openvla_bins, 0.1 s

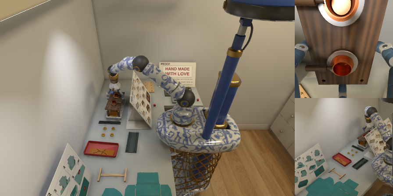R -254 -17 1439, -1 73 68, -82 -40 41, 122, tips 0 -74 147, 60 33 148, -57 29 148. Base. Camera 993, 1 -78 -62

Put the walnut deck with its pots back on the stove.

127 129 128 127 127 126 191 128 128 128 128 128 128 128 128 128 128 128 128
